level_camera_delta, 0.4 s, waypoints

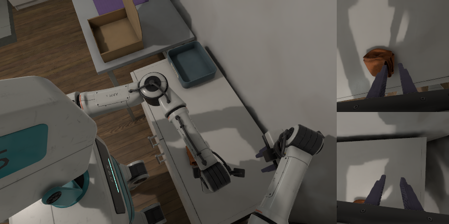R 298 738 144, 0 100 0, 21 0 -98, 40. L 86 801 146, -4 96 28, 14 29 -95, 30. Base. Camera 855, -4 90 43, 100 5 0

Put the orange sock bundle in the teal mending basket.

R500500500 L500468507499445491536 B500500500
